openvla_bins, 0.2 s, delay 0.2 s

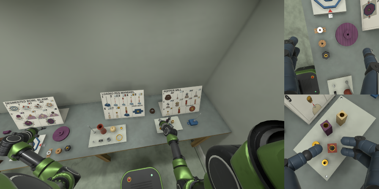R 231 275 999, 37 14 92, 79 47 -39, 33, tips 0 -26 130, 12 25 131, -12 24 131. L -732 309 741, -36 51 78, 8 -81 57, 126, tips 0 75 145, 12 -74 147, -12 -74 147. Base. Camera 1037, 0 -64 -77

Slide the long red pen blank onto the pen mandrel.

129 138 139 128 128 128 66 128 128 128 128 128 128 128 128 128 128 128 128 128 128 128 255 128 128 128 128 128 128 128 128 128 128 128 128
